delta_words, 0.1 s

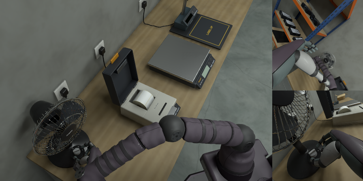R -249 1069 413, -70 61 37, 47 0 88, 25, tips 15 13 140, 15 71 141, 6 35 80, -9 32 70, -22 32 62. L 134 646 65, -42 15 89, 89 -14 44, 114, tips 15 24 137, 21 -109 141, 4 -109 141, -13 -110 136, -28 -111 118. Camera 1136, 1 81 58, 100 -1 0

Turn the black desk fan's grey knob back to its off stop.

R left 11 down 13 away 10 tipaway 0 close 8t500506500i500496500m501500500r500499500l500500500 L right 0
